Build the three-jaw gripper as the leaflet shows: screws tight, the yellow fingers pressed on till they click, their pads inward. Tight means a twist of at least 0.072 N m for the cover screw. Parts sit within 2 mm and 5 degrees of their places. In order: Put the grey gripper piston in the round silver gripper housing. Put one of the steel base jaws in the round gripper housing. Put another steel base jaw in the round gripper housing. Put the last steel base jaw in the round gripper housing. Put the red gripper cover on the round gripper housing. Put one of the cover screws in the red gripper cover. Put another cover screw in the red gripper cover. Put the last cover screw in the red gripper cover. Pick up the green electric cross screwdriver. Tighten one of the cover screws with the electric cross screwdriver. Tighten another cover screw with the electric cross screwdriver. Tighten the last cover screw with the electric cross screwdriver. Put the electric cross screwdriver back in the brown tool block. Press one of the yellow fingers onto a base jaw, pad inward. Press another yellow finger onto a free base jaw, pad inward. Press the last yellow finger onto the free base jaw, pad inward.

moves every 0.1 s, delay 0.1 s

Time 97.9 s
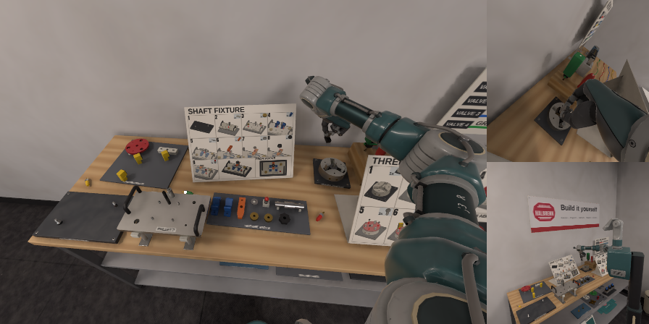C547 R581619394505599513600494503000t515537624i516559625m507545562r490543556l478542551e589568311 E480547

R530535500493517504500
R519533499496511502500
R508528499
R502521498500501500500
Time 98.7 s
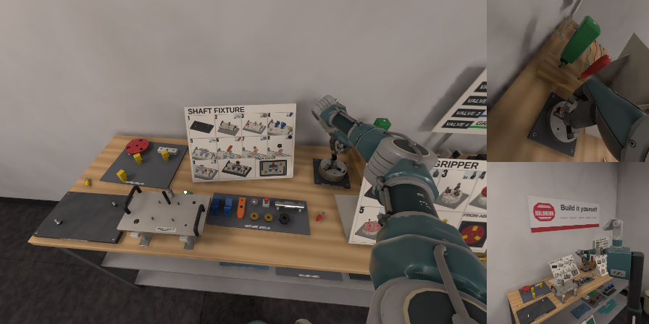C547 R594642394501600502598500479000t515537624i516559625m507545562r490543556l478542551e578577316 E480547

hold
hold
hold
R499500498500499499500
R499502498499498498500
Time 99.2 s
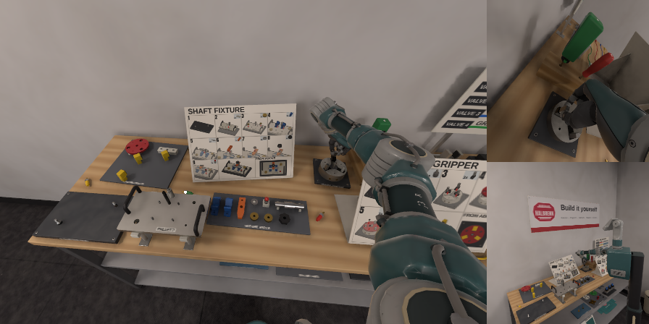C547 R594644394501600502598500479000t515537624i516559625m507545562r490543556l478542551e577578316 E480547

R499503497499498498500
R499501497499499498500
R499500498
R498500498
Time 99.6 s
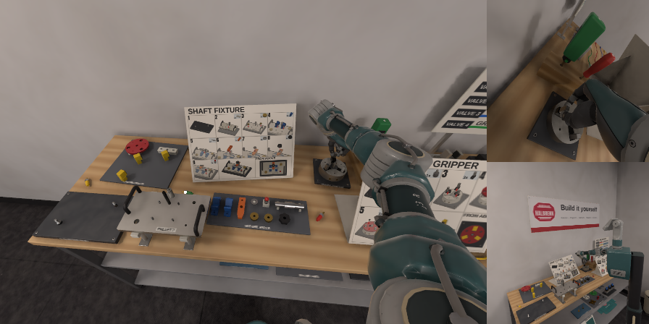C547 R594645394504600500598496482000t515537624i516559625m507545562r490543556l478542551e576578317 E480547

R499500498
R500500498
R499501498
R499501498
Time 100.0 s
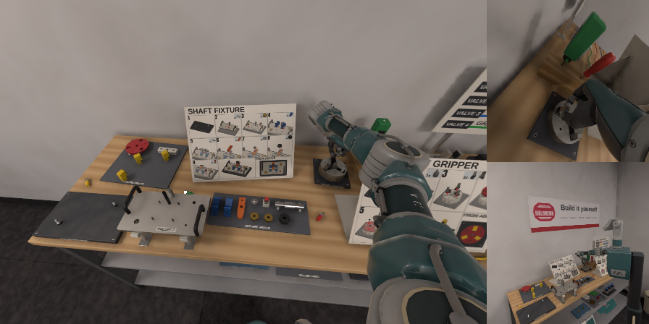C547 R594646394504600500598496482000t515537624i516559625m507545562r490543556l478542551e576579317 E480547

R499501498
R499501498t500511497i502490497
hold
hold
